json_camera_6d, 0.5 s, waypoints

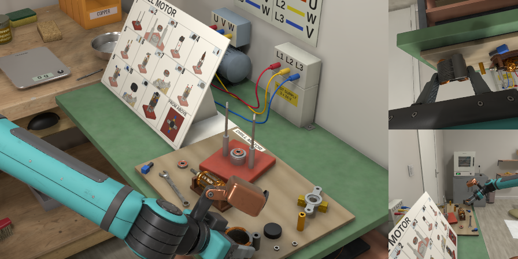R 80 213 1101, 63 23 74, -61 -45 65, 57. Camera 853, 0 -83 -56
{"arm": {"position": [0.080, 0.213, 1.101], "rotation": [-0.481, 0.865, 0.142, -0.612, -0.447, 0.652], "gripper": 0.057}}

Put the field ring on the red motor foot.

{"arm": {"position": [0.089, 0.044, 1.133], "rotation": [-0.592, 0.727, 0.347, -0.203, -0.551, 0.809], "gripper": 0.047}}
